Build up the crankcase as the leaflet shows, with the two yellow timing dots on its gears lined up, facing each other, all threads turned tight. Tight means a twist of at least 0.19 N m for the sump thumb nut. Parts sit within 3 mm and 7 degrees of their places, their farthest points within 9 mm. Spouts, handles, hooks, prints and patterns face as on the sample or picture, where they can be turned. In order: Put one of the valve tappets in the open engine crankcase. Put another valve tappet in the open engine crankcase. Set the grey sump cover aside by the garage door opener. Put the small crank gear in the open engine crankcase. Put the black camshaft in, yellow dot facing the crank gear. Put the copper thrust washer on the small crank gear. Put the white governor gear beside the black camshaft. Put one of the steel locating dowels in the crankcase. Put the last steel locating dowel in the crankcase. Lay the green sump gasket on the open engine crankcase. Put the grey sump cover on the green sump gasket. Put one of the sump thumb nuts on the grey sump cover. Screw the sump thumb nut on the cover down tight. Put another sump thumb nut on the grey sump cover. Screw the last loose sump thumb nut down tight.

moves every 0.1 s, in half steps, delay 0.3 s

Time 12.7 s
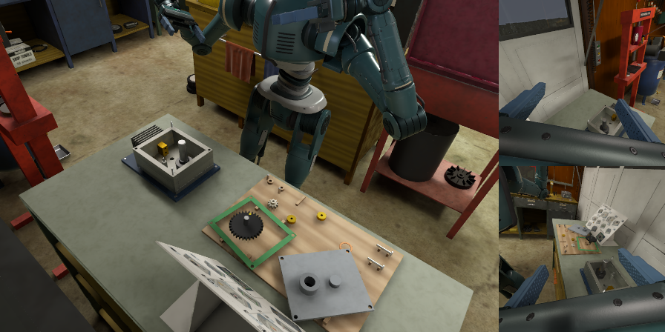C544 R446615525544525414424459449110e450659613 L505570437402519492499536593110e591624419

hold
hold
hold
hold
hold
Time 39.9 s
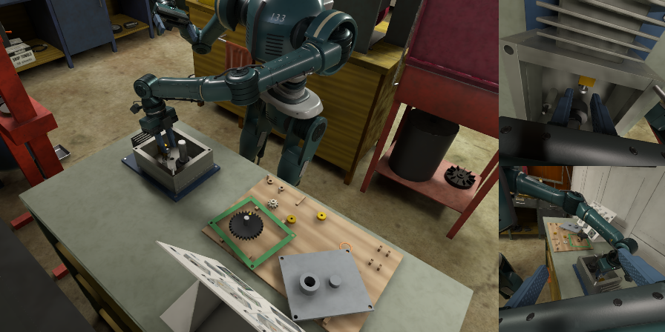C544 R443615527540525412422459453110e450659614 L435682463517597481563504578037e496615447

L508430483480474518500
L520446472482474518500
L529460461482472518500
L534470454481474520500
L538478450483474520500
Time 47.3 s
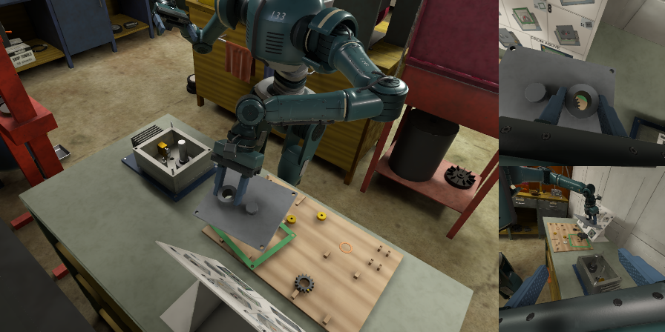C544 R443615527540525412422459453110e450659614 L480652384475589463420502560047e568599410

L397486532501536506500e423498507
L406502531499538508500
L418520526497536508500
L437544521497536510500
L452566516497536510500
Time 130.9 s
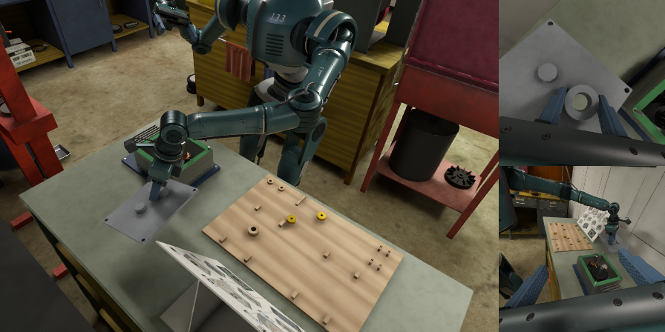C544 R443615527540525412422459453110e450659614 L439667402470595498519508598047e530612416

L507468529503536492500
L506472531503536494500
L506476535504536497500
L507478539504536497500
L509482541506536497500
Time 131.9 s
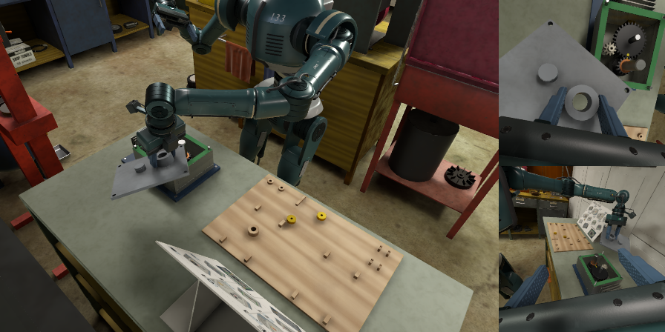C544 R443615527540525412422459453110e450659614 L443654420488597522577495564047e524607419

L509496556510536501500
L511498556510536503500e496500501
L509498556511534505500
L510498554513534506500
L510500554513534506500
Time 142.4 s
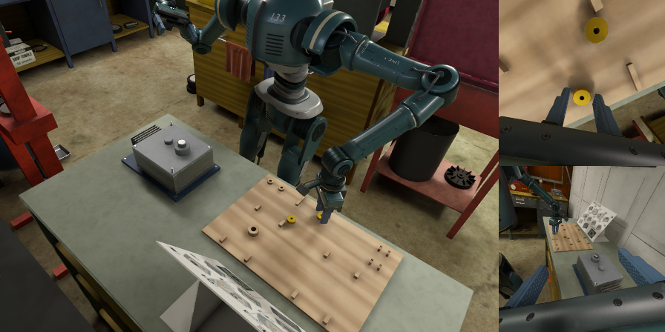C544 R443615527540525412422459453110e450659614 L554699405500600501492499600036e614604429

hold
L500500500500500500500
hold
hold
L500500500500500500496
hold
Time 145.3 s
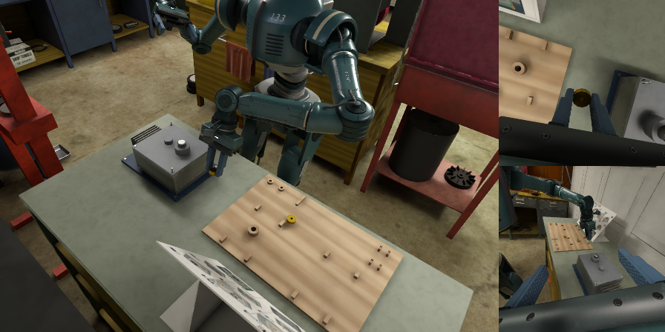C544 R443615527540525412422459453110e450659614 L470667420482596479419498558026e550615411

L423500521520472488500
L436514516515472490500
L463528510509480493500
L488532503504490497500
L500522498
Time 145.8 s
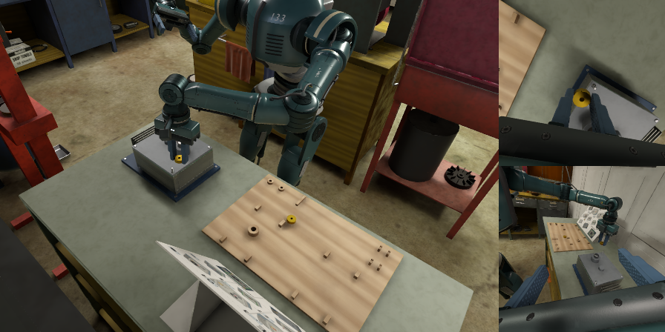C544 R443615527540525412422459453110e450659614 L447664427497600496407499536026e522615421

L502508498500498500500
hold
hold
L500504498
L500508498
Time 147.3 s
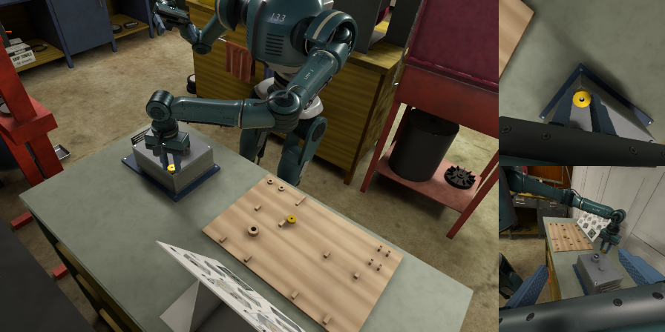C544 R443615527540525412422459453110e450659614 L444674428500600499404500528026e520619423

L500506500500586500500
L500506500500604500500
L500506500498608500500
L500504500498608500500
L500504500500608500500
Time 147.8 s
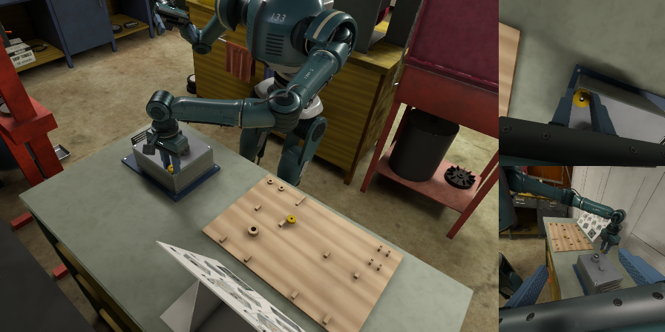C544 R443615527540525412422459453110e450659614 L444674428500600499428501570026e520618423

L500504500500608500500
L500504500500608500500
L500504500500608500500
L500504500498608500500
L500504500498608500500
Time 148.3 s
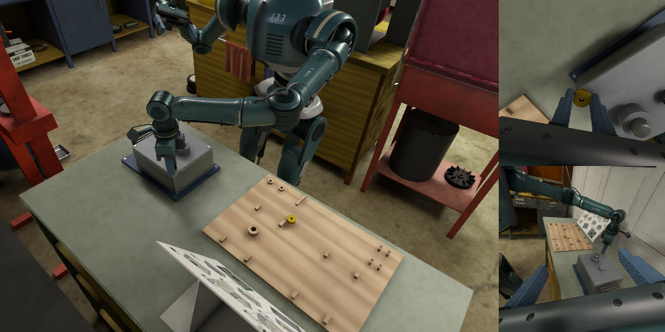C544 R443615527540525412422459453110e450659614 L444674428500600499518501598026e520617422

L500504500498608500500
L500504500498608500500
L500504500500608500500
L500504500500608500500
L500504500498608500500
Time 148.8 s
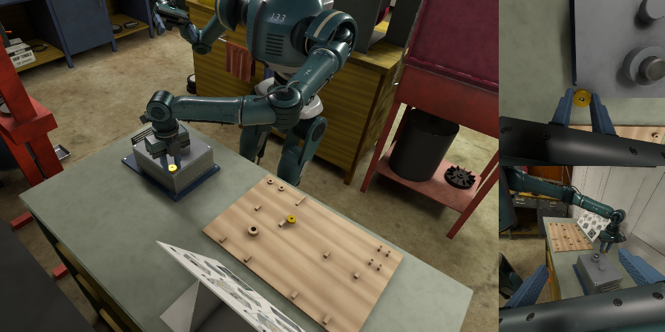C544 R443615527540525412422459453110e450659614 L445674428500600499591501541026e520615422

L500504500498608500500
L500504500500608498500
L500504500500608498500
L498504500500608500500
L498504500498608500500
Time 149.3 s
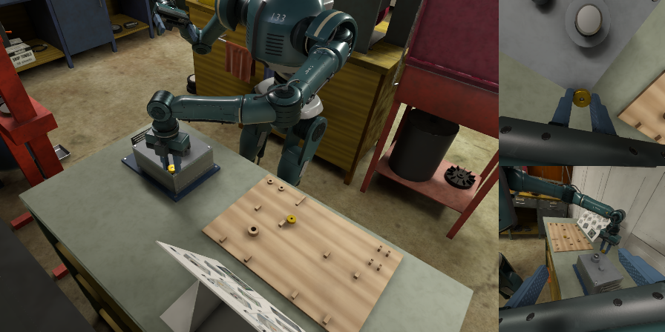C544 R443615527540525412422459453110e450659614 L445674428500600499585499447026e520614422

L498502500498600500500
L498502500500564500500
L498502500500526500500
hold
hold
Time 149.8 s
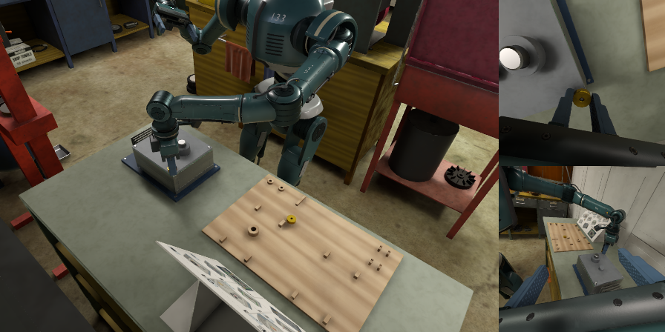C544 R443615527540525412422459453110e450659614 L445675428500600499517499401026e520613422

L498502500500500500510
L498502500500500500509
hold
hold
L502500500500492500500
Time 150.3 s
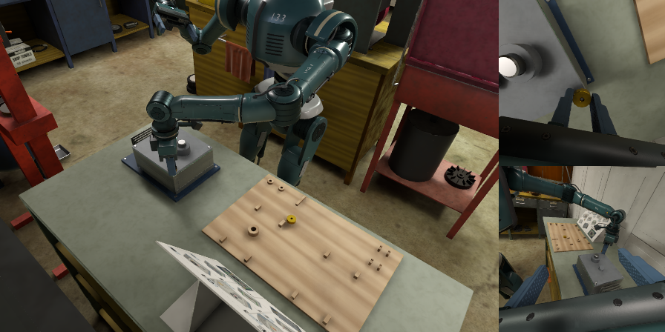C544 R443615527540525412422459453110e450659614 L444675428500600499514499401036e520614422

L500500500500454500500
L500500500500414500500
L500500500500392500500
L500500500500388500500
L500500500500388500500
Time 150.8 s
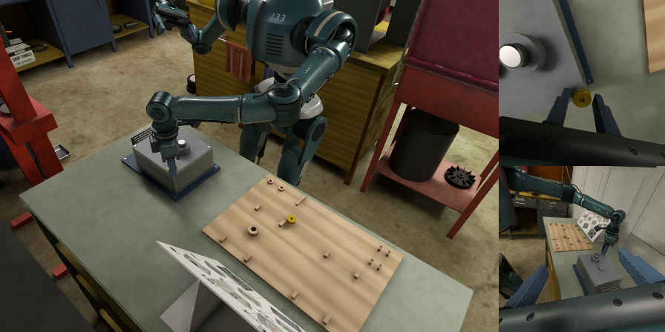C544 R443615527540525412422459453110e450659614 L444675428500600499545499411035e520614422

L500500500500388500500
L500500500500386500500
L500500500500386500500
L500500500500388502500
L500502500500388502500
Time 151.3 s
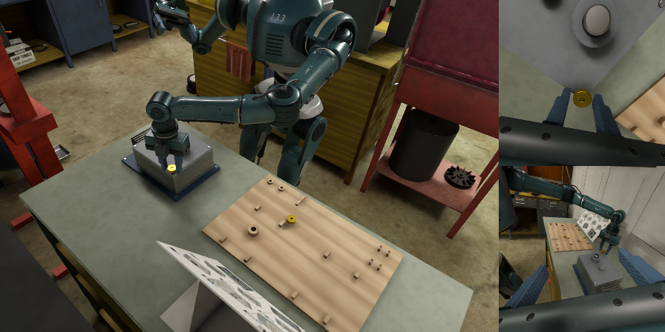C544 R443615527540525412422459453110e450659614 L444675428500600498600499492035e520615422

L500502500500388500500
L500500500500388500500
L500500500500388502500
L502500500500388502500
L502500500502386500500
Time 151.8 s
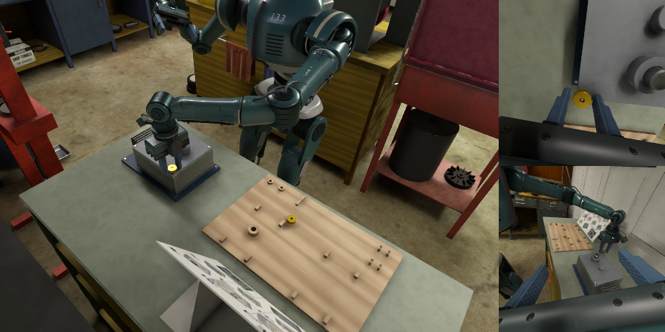C544 R443615527540525412422459453110e450659614 L444675428500600498559501581035e520616423

L500500500502386500500
L500500500500388500500
L500500500500388500500
L500500500500388500500
L500500500500388500500
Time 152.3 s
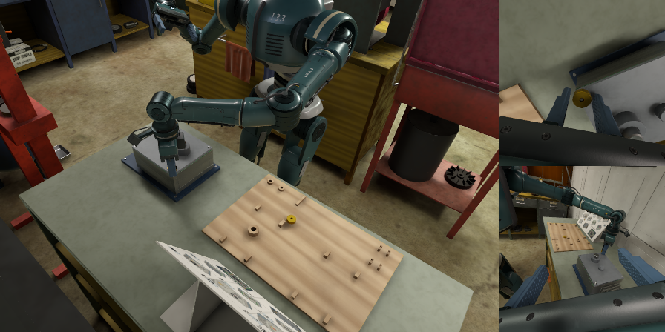C544 R443615527540525412422459453110e450659614 L445675428500600499461501592035e520618423

L500500500500388500500
L500500500500386500500
L500502500500386500500
L500500500500388500500
L500500500500388500500
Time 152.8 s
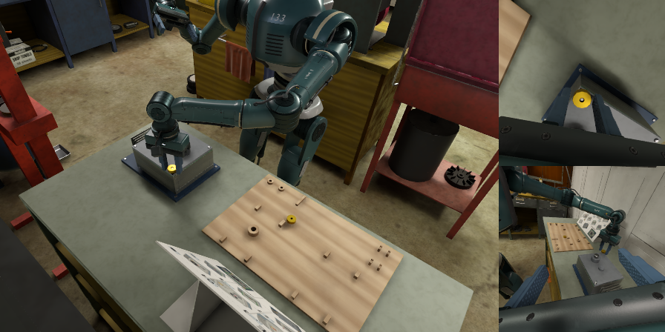C544 R443615527540525412422459453110e450659614 L445675428500600499401500514035e520619423

L500500500500388500500
L500500500500388500500
L500500500500396500500
L500500500500432500500
hold
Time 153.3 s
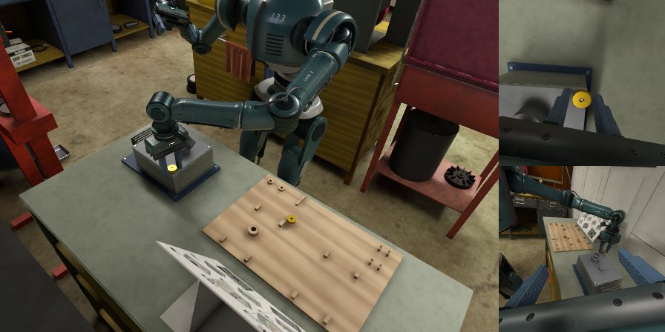C544 R443615527540525412422459453110e450659614 L444675428500600499437499422035e520622424

hold
L500500500500500500488
hold
hold
hold
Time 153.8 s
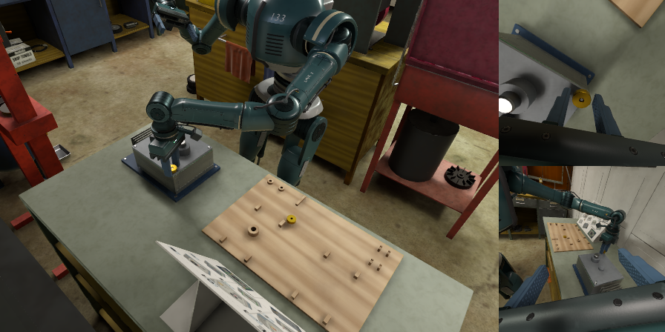C544 R443615527540525412422459453110e450659614 L444675428501600499463499407033e520622424

L500500500500508500500
L500500500500546500496
L500500500500588500500
L500500500500608500500
L500500500500612500500
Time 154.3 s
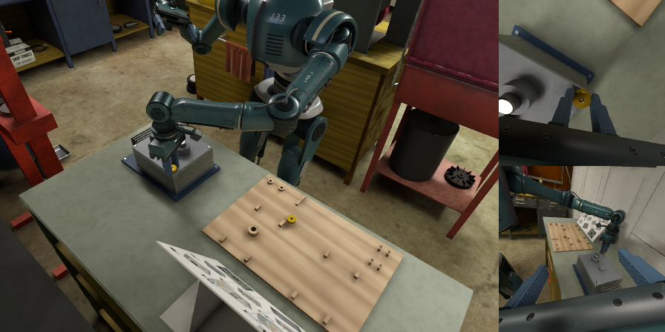C544 R443615527540525412422459453110e450659614 L444675428501600499451499413026e520622424

L500500500500612500500
L500500500500614500500
L500500500500614500500
L500500500500612500500
L500500500500612500500
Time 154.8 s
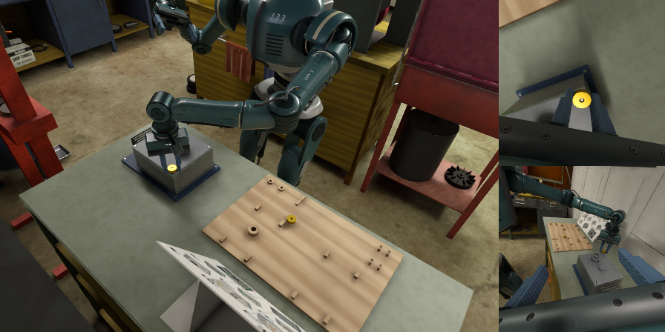C544 R443615527540525412422459453110e450659614 L444675428500600499400500495026e520620423

L500500500500614500500
L500500500500614500500
L500500500498612500500
L500500500498612500500
L500498500500614500500
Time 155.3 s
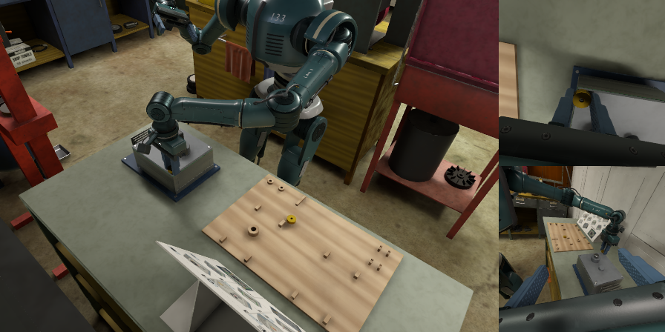C544 R443615527540525412422459453110e450659614 L444675428500600499445501583026e520618423

L500498500500614500500
L500498500498612500500
L500498500498612500500
L500498500498614500500
L500498500498614500500
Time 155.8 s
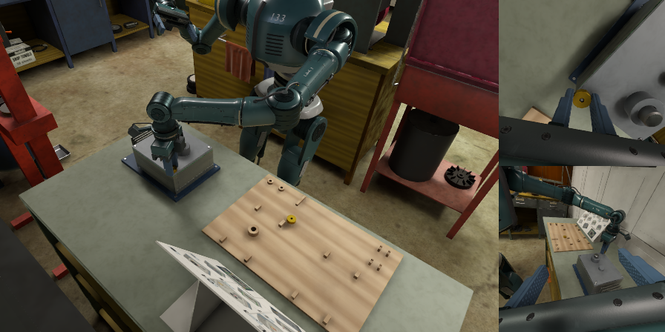C544 R443615527540525412422459453110e450659614 L444675428500600499543501590026e520616422

L500498500498612500500
L500498500498612500500
L500498500498614500500
L500498500500614500500
L500498500500612500500
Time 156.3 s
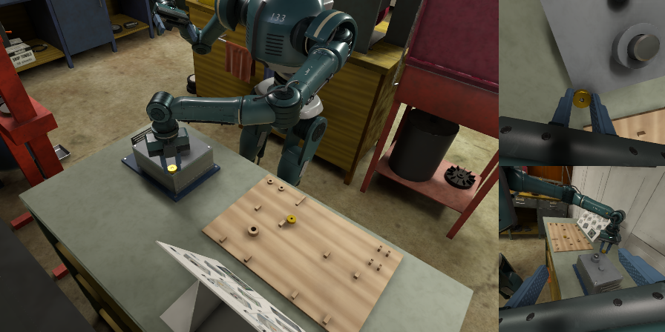C544 R443615527540525412422459453110e450659614 L445675428500600499600500510026e520615422

L498498500500612500500
L498498500500614500500
L498498500498614500500
L498498500498606500500
L498498500500568500500
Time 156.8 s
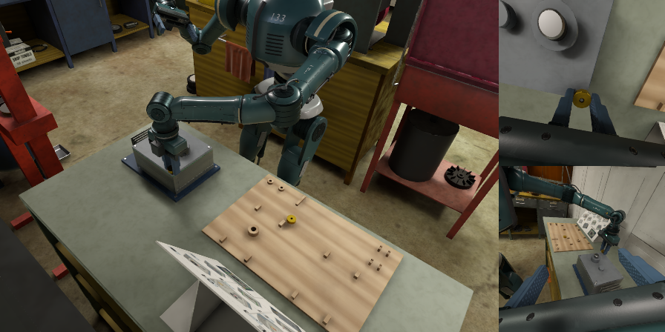C544 R443615527540525412422459453110e450659614 L445675428500600499559499419026e520614422

hold
hold
hold
L498498500498500500510
L498498500498500500509
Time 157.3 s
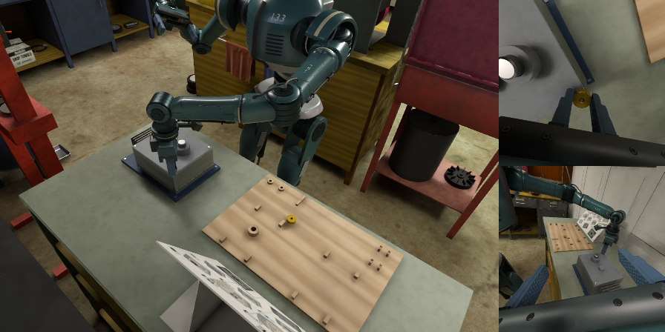C544 R443615527540525412422459453110e450659614 L445675428500600499512499401026e520614422

hold
hold
L502500500500474500500
L502500502502432500500
L500500500502402502500
L500502500500392500500
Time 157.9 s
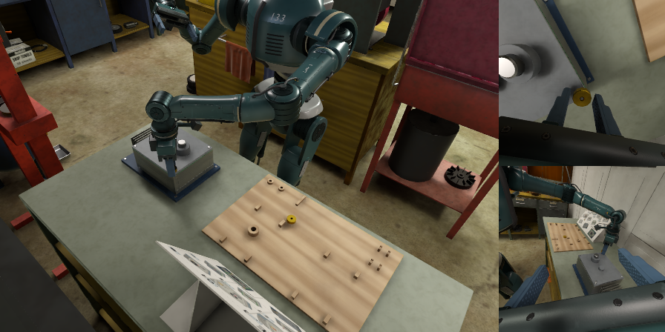C544 R443615527540525412422459453110e450659614 L444675428500600498514498401035e520613422

L500500500500390500500
L500500500500390500500
L500500500500390500500
L500500500500390500500
L500500500500390502500
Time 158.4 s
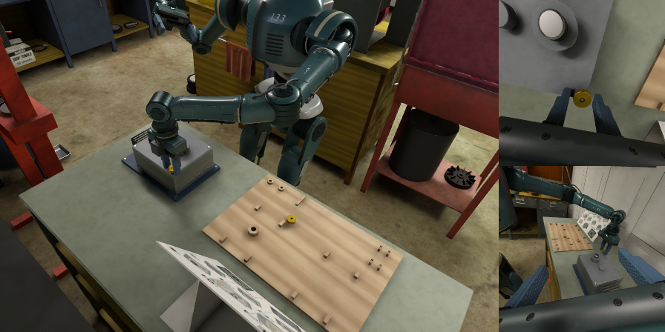C544 R443615527540525412422459453110e450659614 L444675428500600499586499450035e520614422

L500500500500390502500
L500500500500390500500
L500500500502390500500
L500502500500390500500
L500500498500390500500
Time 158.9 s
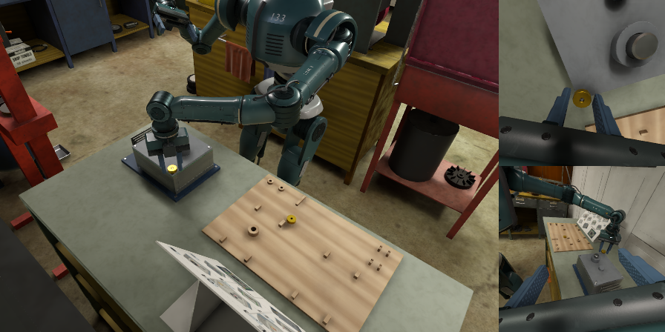C544 R443615527540525412422459453110e450659614 L444675428500600498589501546035e520615422

L500500500500388500500
L500500500500388502500
L500500500500390502500
L500500500500390500500
L502500500500390500500
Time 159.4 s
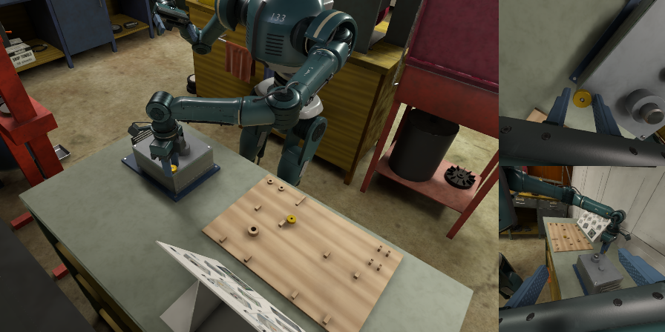C544 R443615527540525412422459453110e450659614 L444675428500600499508501600035e520617422

L500500500500390500500
L500500500500390500500
L500500500500390500500
L500500500500390500500
L500500500500390500500
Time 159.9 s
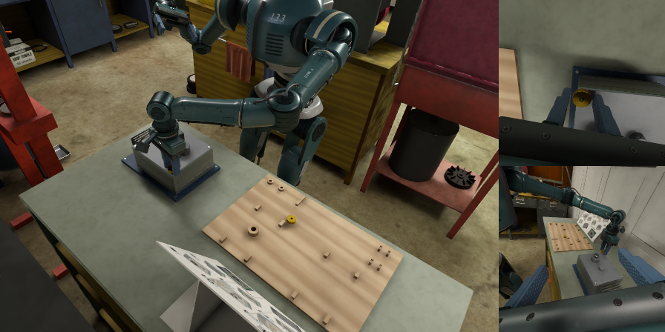C544 R443615527540525412422459453110e450659614 L444675428500600498420501560035e520618423

L500502500500390502500
L500500500500390502500
L500500500500414500500
L500500500500456500500
hold
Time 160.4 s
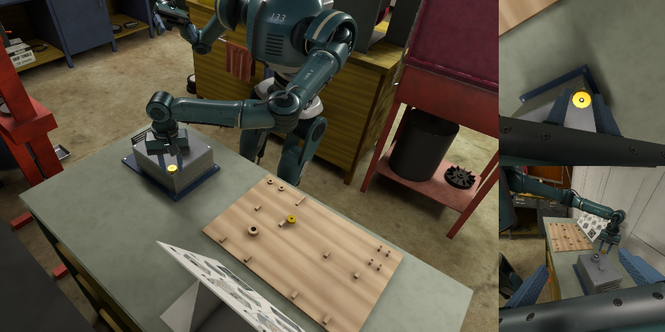C544 R443615527540525412422459453110e450659614 L444675428500600498406499465035e520620423

hold
L500500500500502500488
hold
hold
hold
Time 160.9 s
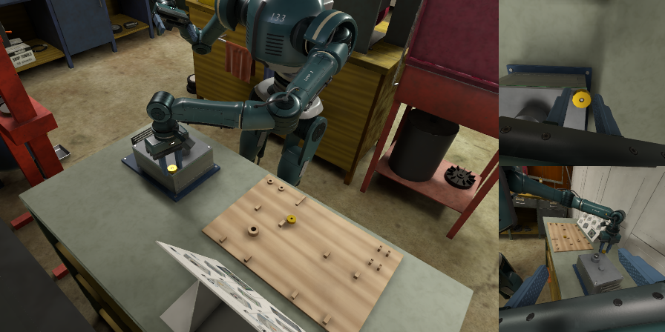C544 R443615527540525412422459453110e450659614 L444675428500600498421499439035e520621423

L500500500500524500500
L500500500500566500496
L500500500500598500500
L500500500500608498500
L500500500500610498500
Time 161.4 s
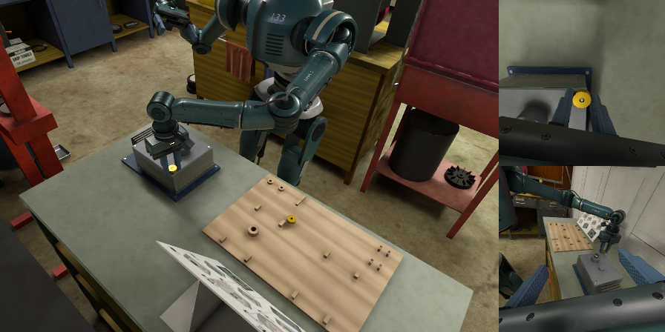C544 R443615527540525412422459453110e450659614 L444675428500600498413499450026e520620423

L500498500500610500500
L500498500500610500500
L500498500500610500500
L500498500498610500500
L500498500498610500500
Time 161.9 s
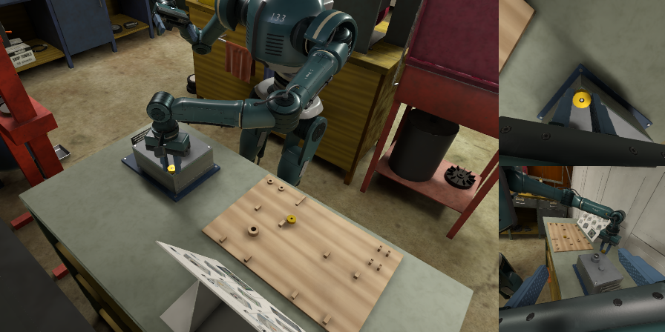C544 R443615527540525412422459453110e450659614 L444675428500600499411500545026e520618423

L500498500498610498500
L500498500498610498500
L500498500498612500500
L500498500500612500500
L500498500498610500500
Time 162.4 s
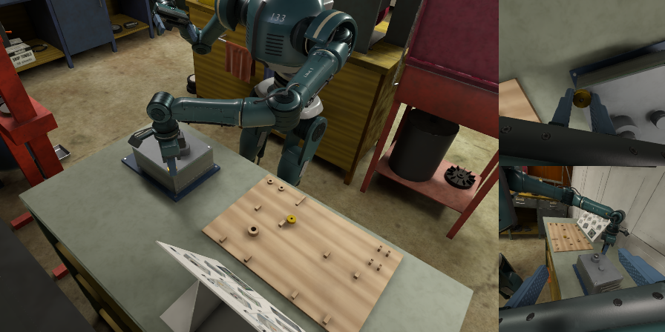C544 R443615527540525412422459453110e450659614 L444675428500600499490501599026e520617422

L500498500498610500500
L500498500500610500500
L500498500500610500500
L500498500498610500500
L500498500498610500500
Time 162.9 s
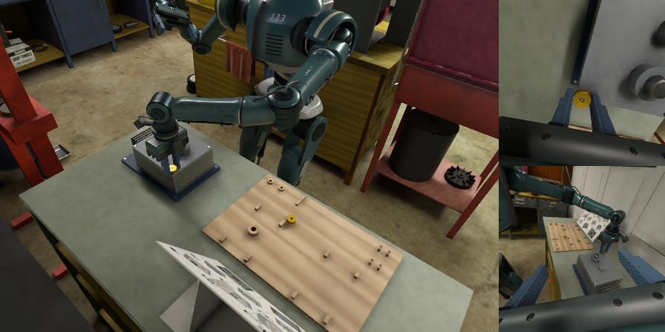C544 R443615527540525412422459453110e450659614 L444675428500600499579501562026e520615422

L500498500500610500500
L500498500500610500500
L498498500500610500500
L498496500500610500500
L498496500498610500500
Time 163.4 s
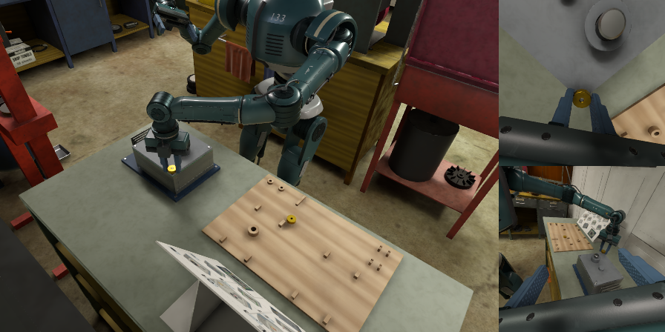C544 R443615527540525412422459453110e450659614 L445675428500600499594499467026e520614422

L498496500498610500500
L498496500498588500500
L498496500500544500500
hold
hold
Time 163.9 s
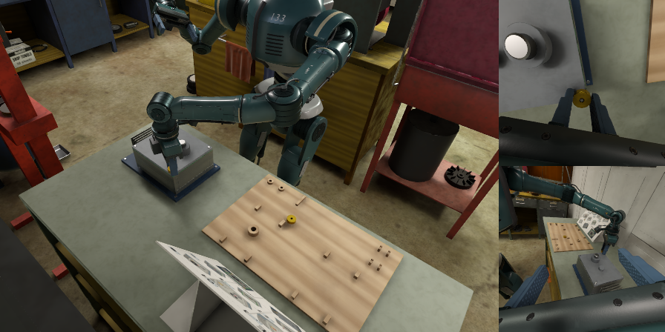C544 R443615527540525412422459453110e450659614 L445675428500600499524499403026e520614422

L498496500498500500510
L498496500498500500509
hold
hold
L502502500500492500500
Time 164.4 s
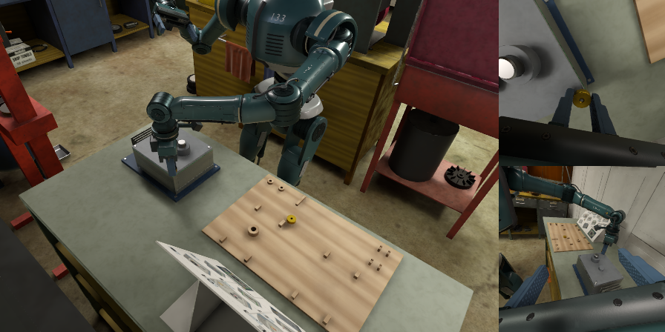C544 R443615527540525412422459453110e450659614 L444675428500600498512498401032e520613422

L502502500502454500500
L500502500502414500500
L500502500500394500500
L500500502500390500500
L500498502500390500500
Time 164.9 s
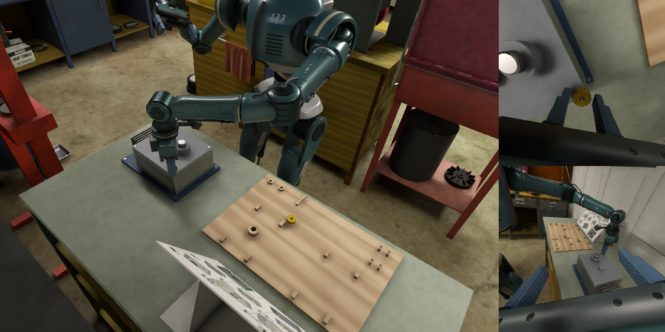C544 R443615527540525412422459453110e450659614 L445675428500600499534499406035e520614422

L500500500500390500500
L500500498500390500500
L500500500500390502500
L500500500500390502500
L500500500500390500500
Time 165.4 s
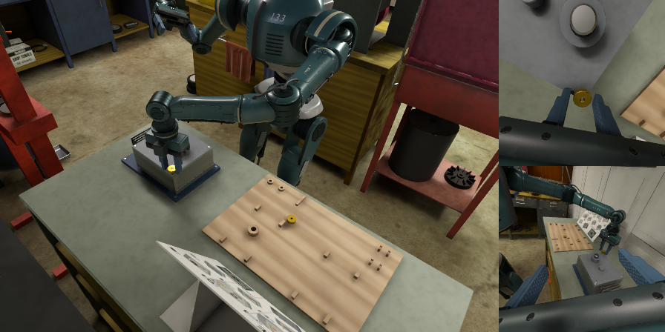C544 R443615527540525412422459453110e450659614 L444675428501600499598499478035e520615422

L500500498500390500500
L500500500500390500500
L500500500500390500500
L500500500500390502500
L500500502500390502500
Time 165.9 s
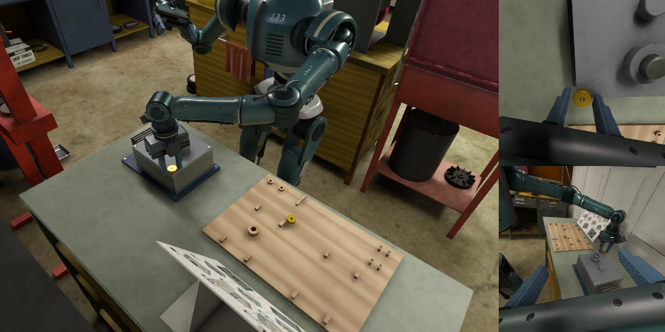C544 R443615527540525412422459453110e450659614 L444675428500600498571501571035e520616422

L500500500502390500500
L500500500502390500500
L500502500500390500500
L500500500500390500500
L500500500500390500500
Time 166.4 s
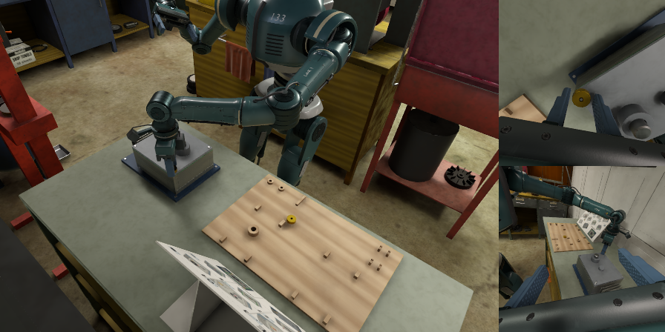C544 R443615527540525412422459453110e450659614 L444675428500600499478501598035e520617423

L500500500500390500500
L500500500500390500500
L500500500500390500500
L502500500500390500500
L502500500500390500500
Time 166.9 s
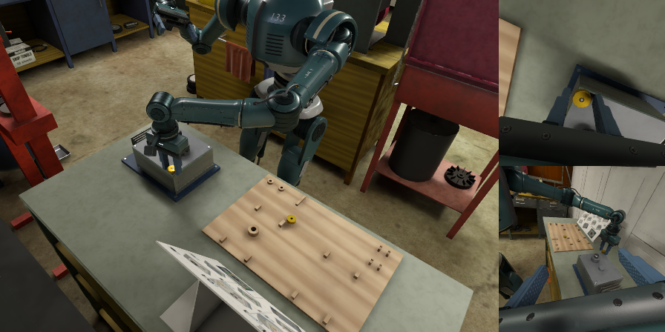C544 R443615527540525412422459453110e450659614 L444675428500600499406501534035e520619423

L500500500500396500500
L500502500500434500500
L500500500500474500500
hold
L500500500500500500488
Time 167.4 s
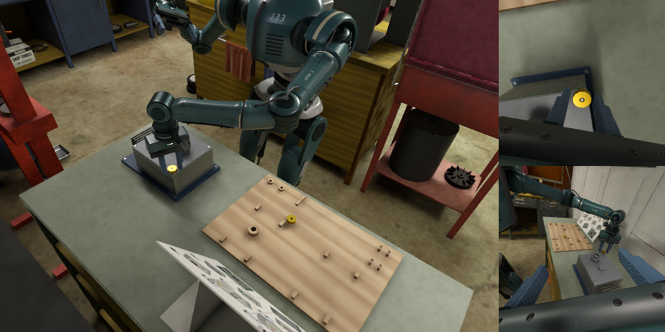C544 R443615527540525412422459453110e450659614 L445675428500600499418499443035e520621423

L500500500500502500500
hold
hold
L500500500500508500500
L500500500500544500496
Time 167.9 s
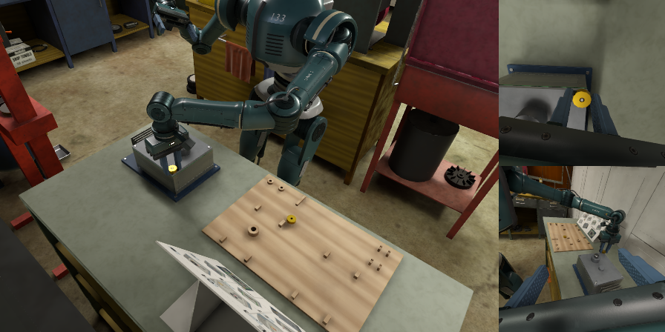C544 R443615527540525412422459453110e450659614 L445675428500600499421499439026e520621423

L500500500500584500500
L500500500500606500500
L500500500500610500500
L500500500500610500500
L500498500498610500500
